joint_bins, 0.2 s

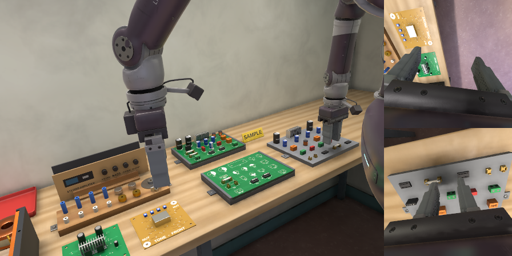R joints 61 19 61 90 3 11 -29, 208 -446 45, 1 1 -100, 56 83 1, 35. L joints -1 37 -2 99 0 46 37, 493 178 235, 0 0 -100, -59 81 0, 94. Torso joints 756. Base. Camera 205 538 482, 47 -81 -36, -88 -46 -11

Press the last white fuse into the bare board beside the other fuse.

141 138 127 119 128 128 116 94 128 128 128 128 128 128 128 255 128 128 128 128
